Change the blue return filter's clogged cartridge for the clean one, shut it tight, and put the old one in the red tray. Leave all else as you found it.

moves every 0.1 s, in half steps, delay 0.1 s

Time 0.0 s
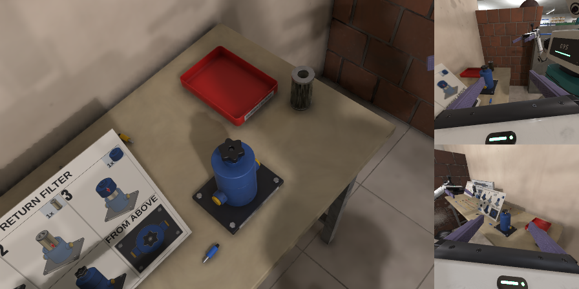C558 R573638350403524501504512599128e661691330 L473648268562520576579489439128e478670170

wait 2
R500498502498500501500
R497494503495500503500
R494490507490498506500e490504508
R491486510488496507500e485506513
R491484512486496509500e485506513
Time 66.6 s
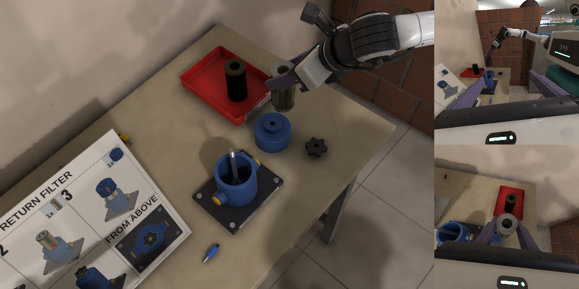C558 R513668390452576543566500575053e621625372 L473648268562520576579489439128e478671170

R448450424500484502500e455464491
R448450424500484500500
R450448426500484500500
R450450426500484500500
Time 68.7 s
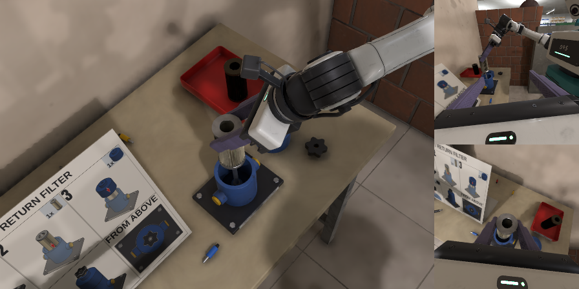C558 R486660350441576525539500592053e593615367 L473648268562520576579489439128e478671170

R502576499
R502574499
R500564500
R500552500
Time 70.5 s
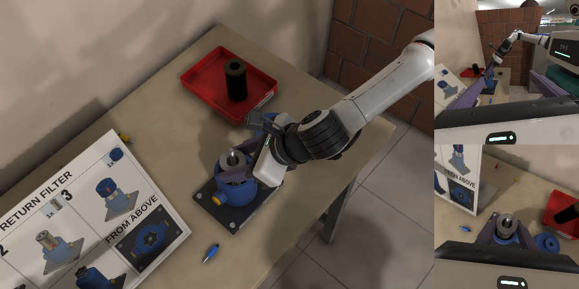C558 R486689350440576526539500592053e591626369 L473648268562520576579489439128e478671170

hold
hold
hold
R500498500
R507484497
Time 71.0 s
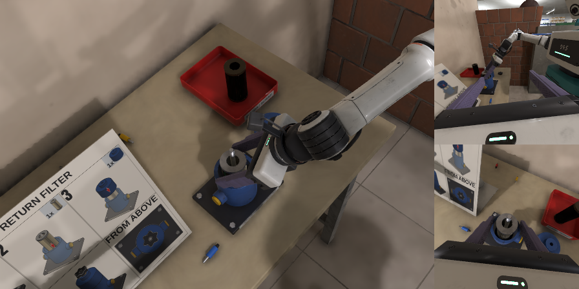C558 R486689350440576526539500592076e591626369 L473648268562520576579489439128e478671170

R518466494499500498500
R527446490
R533430491500500500540
R539434509500504500540
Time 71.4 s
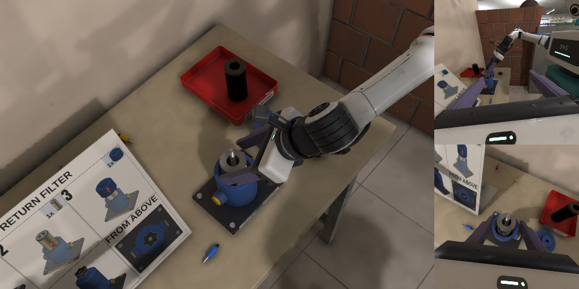C558 R489682349441576525539500592076e594623370 L473648268562520576579489439128e478671170

R541448536500510500540e547478503
R543468560500512500537
R550488574500512498500
R555508579499514498500
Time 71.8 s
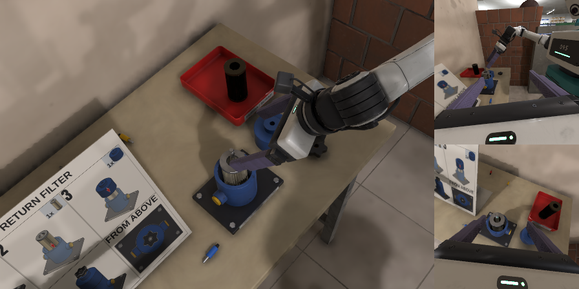C558 R500670358442576530545500589123e609620371 L473648268562520576579489439128e478671170

R555520579498516500500
R547542569500518498500
R537566554500518498500e530522503
R526584539500516500500
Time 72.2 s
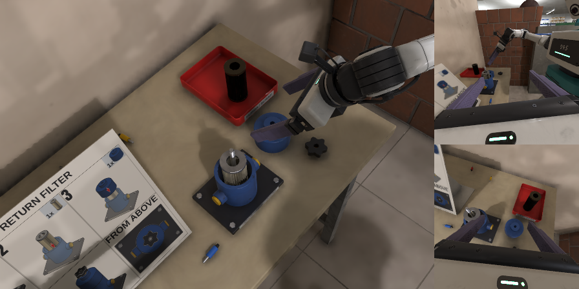C558 R510675373446577535555500584123e618626372 L473648268562520576579489439128e478671170

R517588525500514500500
R511574515500512498500
R508554510500508500500
R505530505500504500500
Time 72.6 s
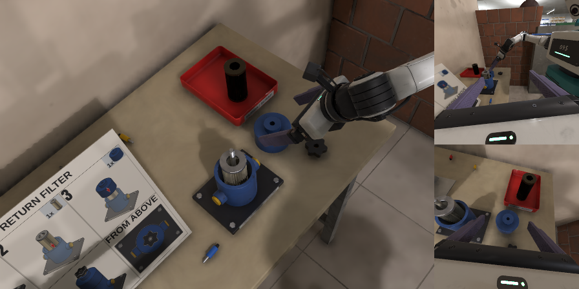C558 R515694379451577541564500577123e619632373 L473648268562520576579489439128e478671170

hold
hold
R490516508500500500488
R482536514
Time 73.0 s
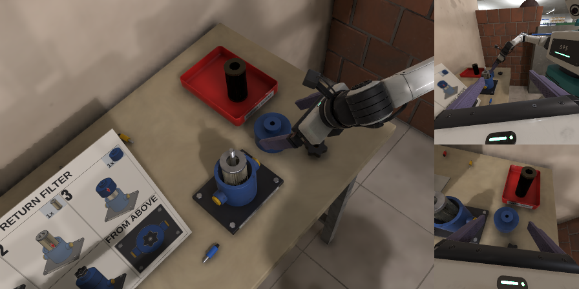C558 R515697380451577541565500576123e619633373 L473648268562520576579489439128e478671170

R479548518
R479548520e473512502
R482540516e477508501
R487530511e482506500
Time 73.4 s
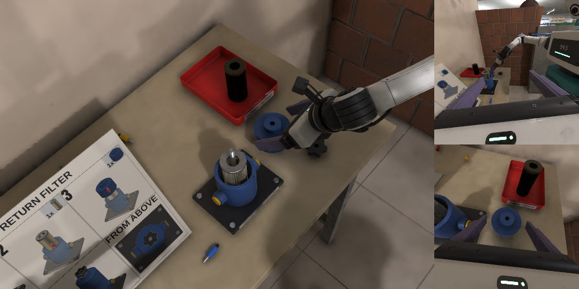C558 R510707384452577541565500576111e613636374 L473648268562520576579489439128e478671170

R489526510
R492522508
R495514505
hold
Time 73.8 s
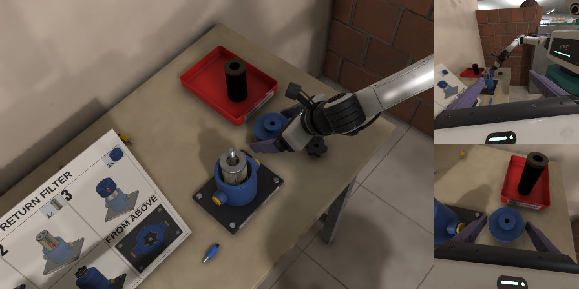C558 R508712386452577541565500576111e611637374 L473648268562520576579489439128e478671170

R500498500
R500498500500500500460
R500498500500500500460
R500500500500500500460
hold
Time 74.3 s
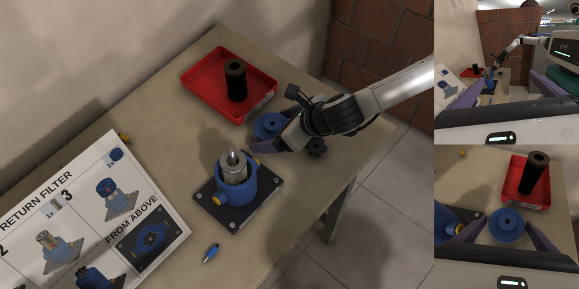C558 R508712386451577541565500576111e611637374 L473648268562520576579489439128e478671170

hold
R500500500500500500460
R500500500500500500490
R500500500500500500490
R500500500500500500490
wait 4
R500480500
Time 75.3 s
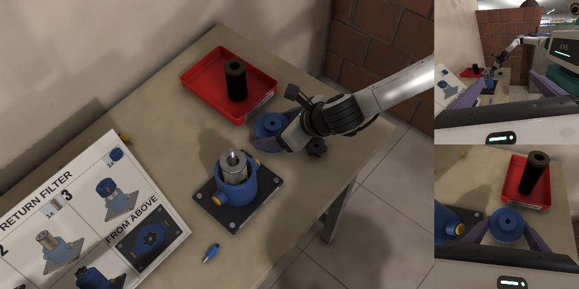C558 R508713386451577541565500576087e611637374 L473648268562520576579489439128e478671170

R500458500500498500500
R497430497502496500500
R496410493502494500500
R494400490500492500500e515462495
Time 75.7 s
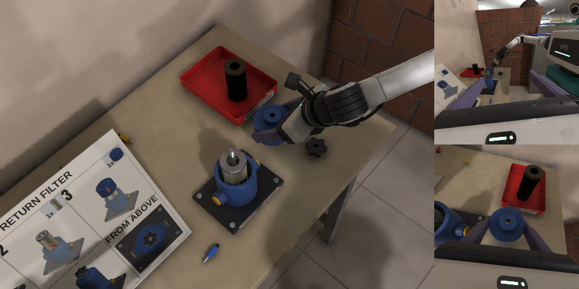C558 R508702386451577540563500578087e613635374 L473648268562520576579489439128e478671170

R493398488500490500500e510462494
R491398486500490500500e508464494
R489398485500492502500e499468494
R484404474500492502500e487468493
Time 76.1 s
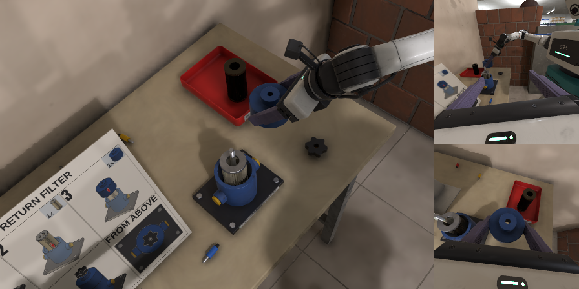C558 R506679383448577536557500582087e615627373 L473648268562520576579489439128e478671170

R475414459500490500500e478462491
R464432442502488500500e462464489
R453452427502488500500e449468488
R449476418500490500500e440470484
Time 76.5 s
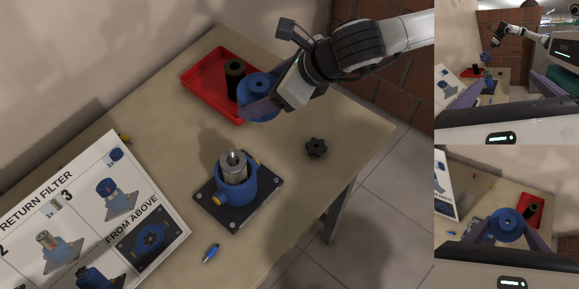C558 R500663372445577532550500586087e610619371 L473648268562520576579489439128e478671170

R447492418500492502500e439474481
R452504423500492502500
R462516436500490500500
R475540457500490500500
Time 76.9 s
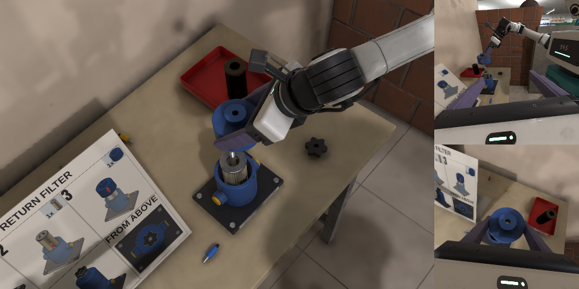C558 R488662355443577528545500589087e596614367 L473648268562520576579489439128e478671170

R487560478500492502500
R496562491500494502500
R500550498500496500500
R502536500
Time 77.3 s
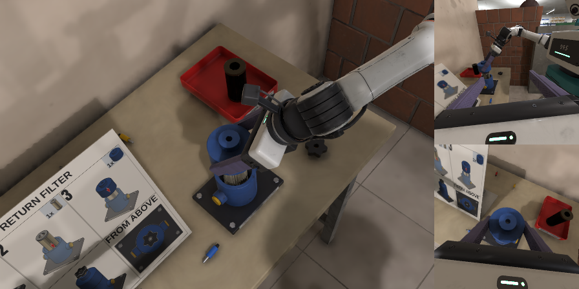C558 R485674350441577525540500592087e592618368 L473648268562520576579489439128e478671170

R502526500
R502524500
R500520500
R500512498e500500500
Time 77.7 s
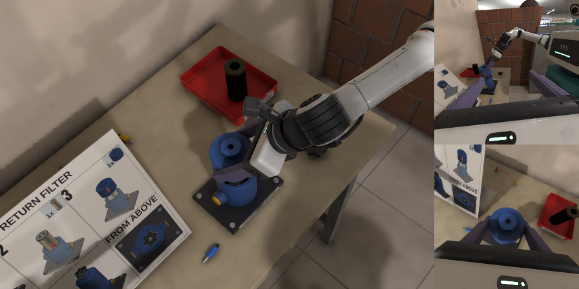C558 R486681351442577525539500592087e591622368 L473648268562520576579489439128e478671170

Re502498500
hold
hold
hold
hold
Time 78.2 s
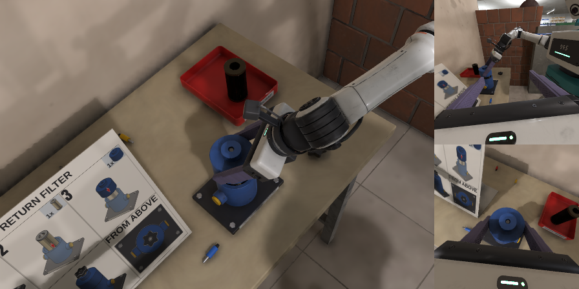C558 R486682350442577525539500592087e591622369 L473648268562520576579489439128e478671170

R502498500
R502500500
R502504500
R500508500
R500510498
R502514499
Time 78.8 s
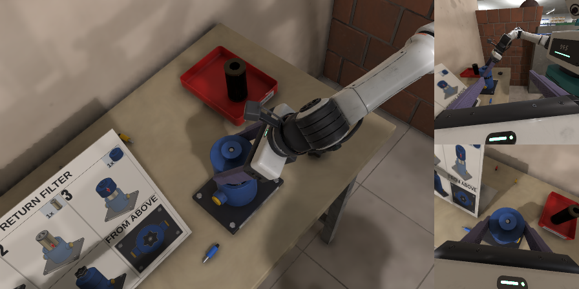C558 R486683351441577526539500592087e591623369 L473648268562520576579489439128e478671170

R500500500500500500500
hold
R500500500
hold
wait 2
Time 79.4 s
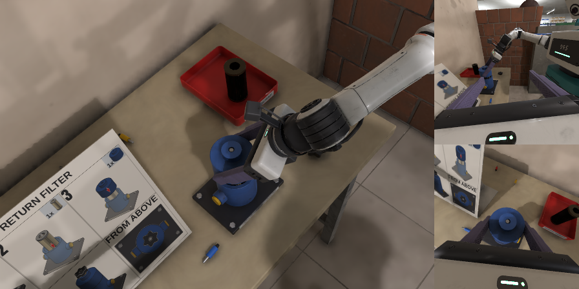C558 R486683351441577525539500592087e591623369 L473648268562520576579489439128e478671170

R502498499
hold
R500496498
R500494498
hold
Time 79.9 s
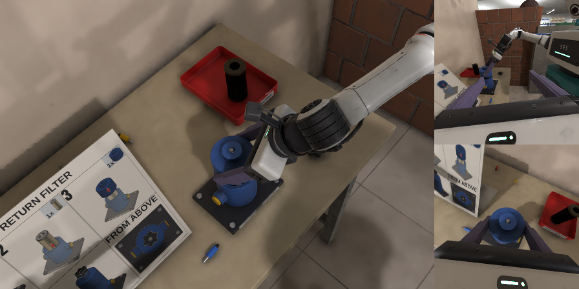C558 R486683350441577525539500592087e591623369 L473648268562520576579489439128e478671170

R500500500
R500504500
R500508500
R500508500
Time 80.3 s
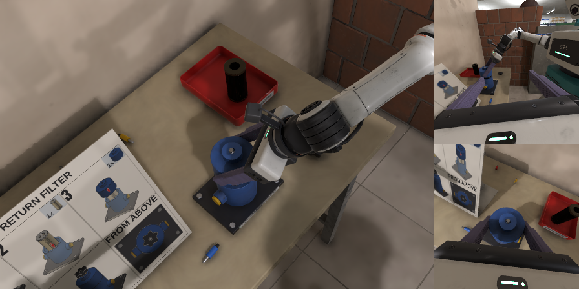C558 R486684350441577525539500592087e591623369 L473648268562520576579489439128e478671170

R500508498
R500508498
R500506500
R500506500
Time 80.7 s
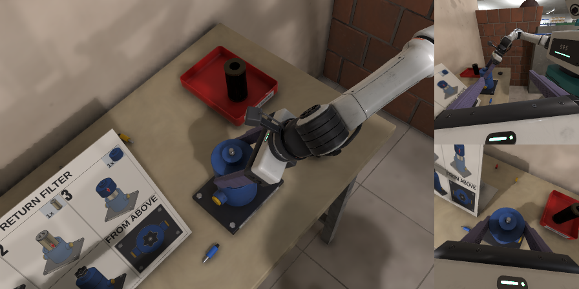C558 R486686350441577525539500592087e591624369 L473648268562520576579489439128e478671170

R502506500
R502508499
hold
R500502498
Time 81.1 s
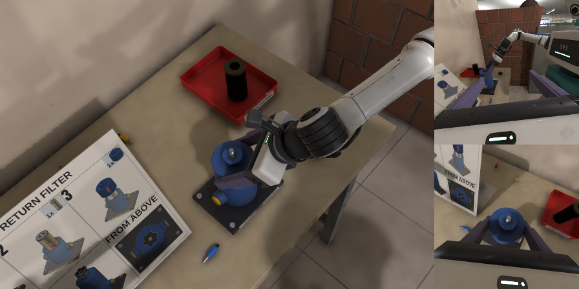C558 R486687350441577525539500592087e591625369 L473648268562520576579489439128e478671170

hold
hold
R500498500
hold
hold
hold
R500500500500500500524
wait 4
